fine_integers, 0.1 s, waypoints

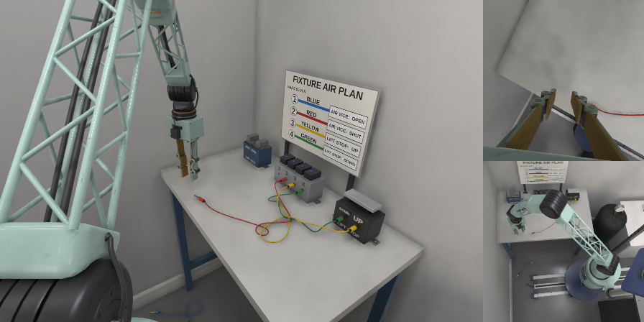R 683 -415 917, -1 3 -100, -92 -39 0, 43. Camera -235 -86 1485, 74 -47 -48, -54 -84 0
68293,-41542,91666,-25992,17269,403,4294

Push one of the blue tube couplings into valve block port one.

67548,-32672,92271,-25389,18115,397,6009
